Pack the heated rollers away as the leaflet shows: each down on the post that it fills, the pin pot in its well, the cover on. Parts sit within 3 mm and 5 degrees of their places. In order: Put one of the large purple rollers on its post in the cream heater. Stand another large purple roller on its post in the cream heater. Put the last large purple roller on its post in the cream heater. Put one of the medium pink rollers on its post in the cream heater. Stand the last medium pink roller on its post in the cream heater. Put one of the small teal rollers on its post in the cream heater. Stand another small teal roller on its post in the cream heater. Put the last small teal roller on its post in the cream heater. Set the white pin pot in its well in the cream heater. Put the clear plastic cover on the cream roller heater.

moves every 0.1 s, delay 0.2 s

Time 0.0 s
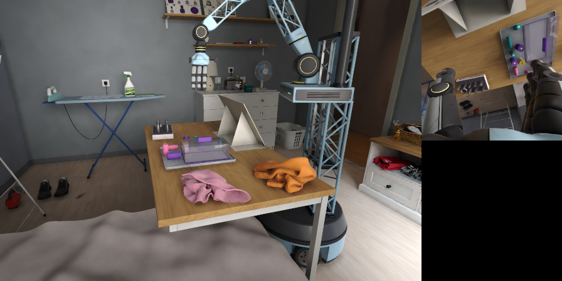C518 R485530606500600500493500400152t500408676i530590678m500590678r470590678e578394625

hold
Ri500503499r500503499
Ri500513494r500513494
Ri500520490r500520490
Ri500528483r500528483
Ri500521485r500521485
Ri500511491r500511491
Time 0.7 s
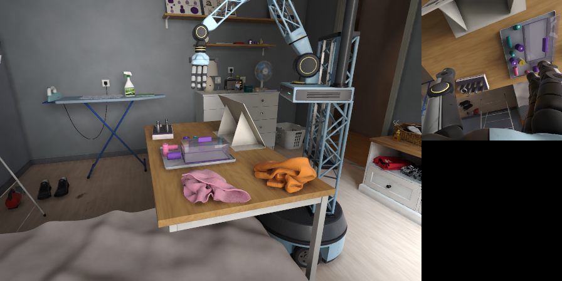C518 R485530606500600500493500400152t500408676i530606671m500590678r470606671e578394625

Ri500505496r500505496
hold
Ri500507494r500507494
R500500497500501500500t500504500m500497500
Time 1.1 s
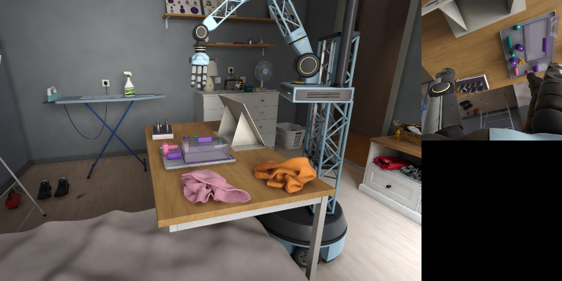C518 R485530606500600500493500400152t500407676i530619662m500590678r470619662e578394625

R500501493500504500500t500507500m500493500
R501503488499507500500t500510500m500490500
R501507483499511500500t500510499m500490499
R501511480498514501500t500510499m500490499
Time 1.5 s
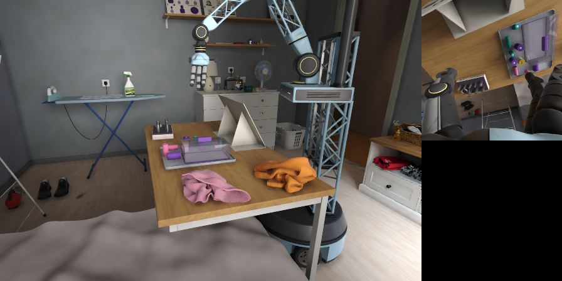C518 R485530604500600500489500401148t500413676i530625657m500584679r470625657e578394624

R500516477498517501500t500508500m500490500
R501519478498519501500t500506500m500490500
R501521479498520501500t500506500m500489500
R501522480498519501500t500507500m500489500
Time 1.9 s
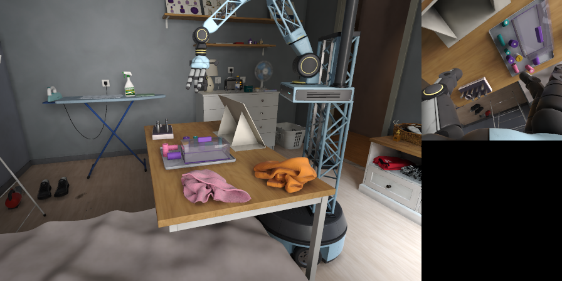C518 R486535596499600498469498405124t500424676i530625657m500571678r470625657e576395621

R501523481498519501500t500508500m500489500
R501523481498519501500t500508499m500489500
R501524481498519502500t500508500m500489500
R501525481498519502500t500508500m500488500
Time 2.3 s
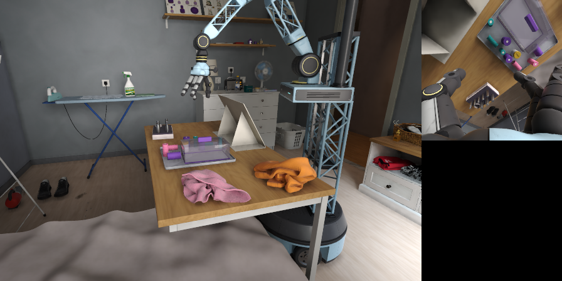C518 R486543589498600496447495415106t500430676i530625657m500560678r470625657e572398615

R501525482499519502500t500509500m500488500
R501526482499519502500t500510500m500488500
R501526482499519502500t500510500m500489500
R501526483499519502500t500509500m500495500
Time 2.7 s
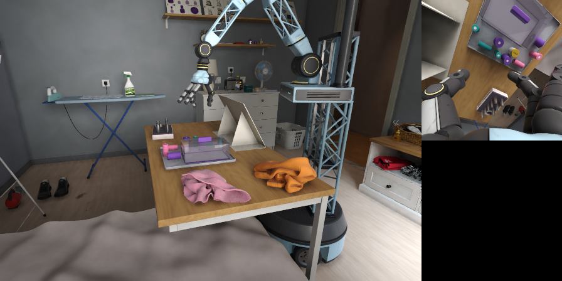C518 R487554580494600495424493435080t500441676i530625657m500544678r470625657e567401609

R501526483499519502500t500509500m500496500
R501525482499519503500t500510500
R502526482499519503500t500511500
R501523483499518502500t500501500m500498500
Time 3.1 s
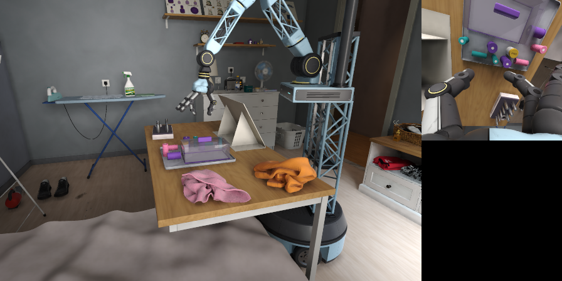C518 R487565573491599496410490458062t500451676i530625657m500536678r470625657e563405599

R501521484500515502500t500507499i500498502m500486497r500498502
R500515486500512502500t500502500i500499500m500499500r500499500
R501511490500508501500t500505500m500503501
R500506495500505501500t500504500i500502498r500502498
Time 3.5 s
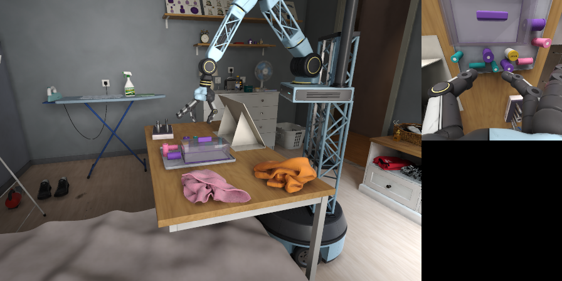C518 R487574567487599497403487481047t500458676i530624658m500529677r470624658e561410588

Ri500503497r500503497
Ri500503497m500501500r500503497
Ri500505496r500505496
Ri500503497r500503497
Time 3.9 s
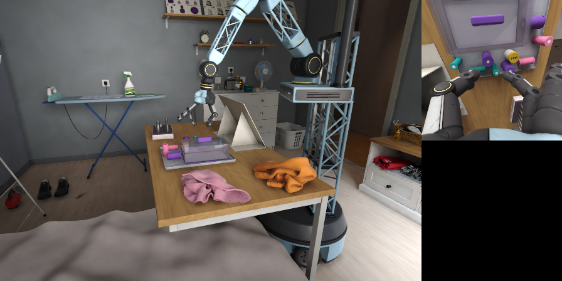C518 R487576565486599498402486487048t500462676i530620661m500534678r470620661e560412583

R500503500
R500516500i500505496r500505496
R500530500i500503497r500503497
R500539500
R500539500i500505496r500505496
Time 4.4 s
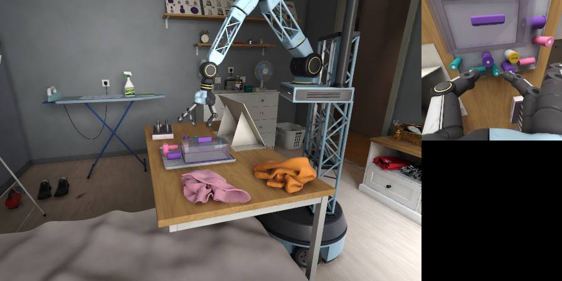C518 R487578565486599498402486487048t500463676i530620661m500534678r470620662e559414583

R501534500i500505496r500505496
R500528500
R500520500i500503497r500503497
R500513500
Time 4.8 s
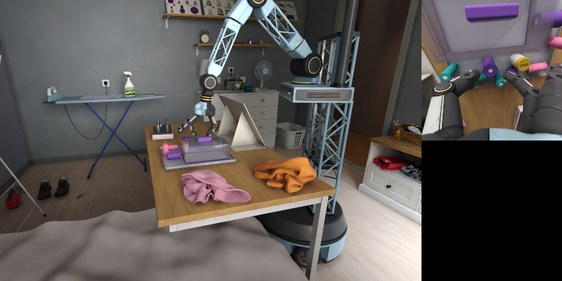C518 R487594564487599498402487487048t500463676i530622660m500534678r470622660e550423580

hold
hold
R500500501
hold
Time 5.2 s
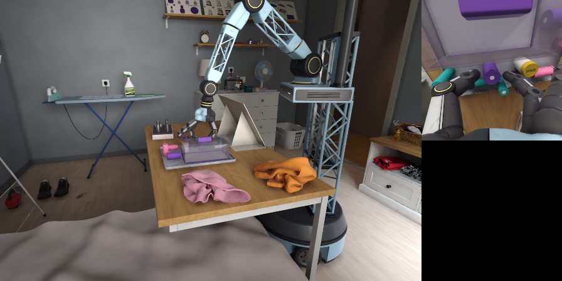C518 R487600564486599498402486487048t500463676i530624657m500534678r470624657e547428579

Rm500499500
Rt500504500m500496500
Rt500507500m500492500
Rt500510500m500490500
